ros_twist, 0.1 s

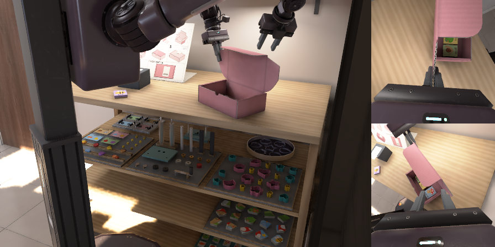R 606 -140 263, 16 56 -81, 88 -45 -14, 40. L 646 158 156, 0 -42 -91, -100 0 0, 2. Base. Camera -309 -1004 506, 51 76 -40, 83 -55 0

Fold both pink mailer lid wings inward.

right_twist: {linear: {x: 0.050, y: -0.131, z: -0.047}, angular: {x: -0.30, y: -0.13, z: 0.62}}
right_gripper: {position: 0.040}
left_twist: {linear: {x: 0.001, y: -0.003, z: 0.000}, angular: {x: 0.00, y: 0.00, z: 0.00}}
left_gripper: {position: 0.001}
cmd_vel: {linear: {x: 0.000, y: 0.000}, angular: {z: 0.00}}
